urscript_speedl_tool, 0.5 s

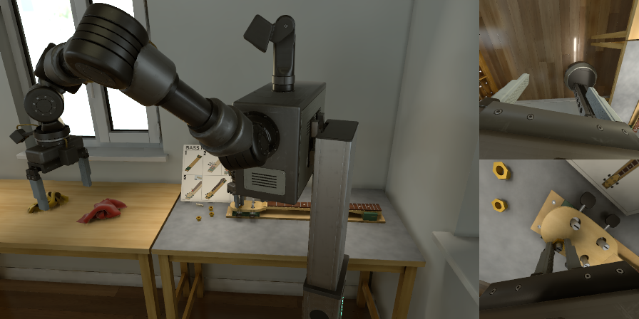R -20 826 1458, -1 100 0, 75 0 66, 21. L -403 360 705, 0 100 0, 39 0 92, 110. Base. Camera 1692, -1 38 93, 100 2 0

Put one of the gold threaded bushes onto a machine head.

speedl(in_tool([0.000, 0.000, 0.000, -0.01, 0.00, 1.96]), a=5) # right
rq_move(255) # right
speedl(in_tool([0.000, 0.000, 0.000, 0.00, 0.00, 0.00]), a=5) # left
rq_move(0) # left
set_base([0.000, 0.000, 0.000])
